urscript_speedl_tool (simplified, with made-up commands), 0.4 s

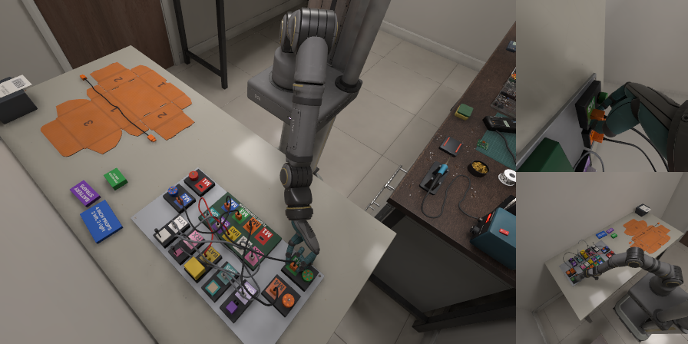R 122 661 194, -44 69 -57, 75 -6 -66, 8, tips 12 25 103, 13 54 105, 6 38 53. Base. Camera 696, 4 82 58, 100 -5 0

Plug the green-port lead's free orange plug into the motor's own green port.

speedl(in_tool([-0.002, 0.001, -0.013, 0.00, 0.00, 0.00]), a=5)
rq_move(222)
set_thumb([0.000, 0.000, 0.000])
set_index([0.000, 0.003, 0.001])
set_middle([0.000, 0.000, 0.000])
set_base([0.000, 0.000, 0.000])
